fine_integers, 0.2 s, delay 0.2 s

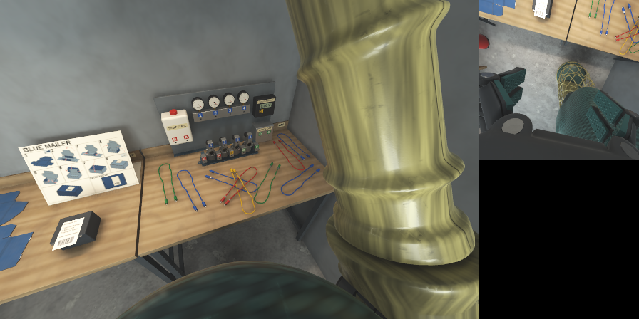R 294 328 643, 0 0 -100, 0 -100 0, 112. Base. Head -17 44. Camera 129 -24 760, 69 -21 -69, -29 -96 0
29395,32829,64258,-31415,1,5,11192,0,0,0,-2952,7667

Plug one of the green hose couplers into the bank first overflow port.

30281,33073,64040,-31154,136,-402,11194,-12,0,2,-2937,7666
